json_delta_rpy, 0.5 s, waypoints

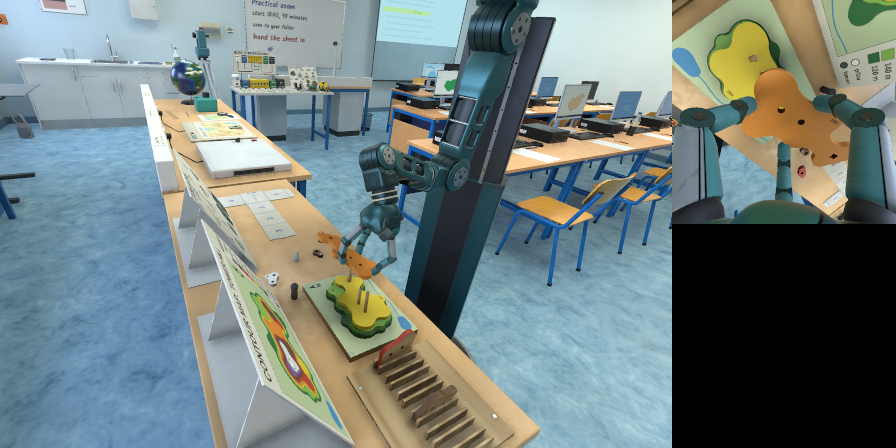R 418 -121 948, 23 -24 -94, -5 -97 23, 75, tips 0 -44 152, 41 23 152, -40 23 152. Base. Camera 1022 148 1407, -76 -43 -49, -53 85 7

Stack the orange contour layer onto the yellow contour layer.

{"arm": {"position": {"x": 32.9, "y": 42.5, "z": -13.2}, "rotation": {"roll": 13.4, "pitch": 12.2, "yaw": -19.3}, "grip": 0.41, "thumb": {"thumb_x": 0.0, "thumb_y": 5.6, "thumb_z": -0.6}, "index": {"index_x": -13.6, "index_y": -6.0, "index_z": -3.0}, "middle": {"middle_x": 12.0, "middle_y": -2.5, "middle_z": -2.0}}}
